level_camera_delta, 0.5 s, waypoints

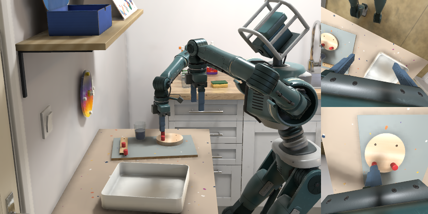R -8 702 1981, 0 100 0, 27 0 -96, 0. L 126 489 1655, 0 100 0, 15 0 -99, 110. Base. Camera 766, -1 29 96, 100 2 0

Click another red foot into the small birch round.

R485460491498499504534 L500500500 B500500500
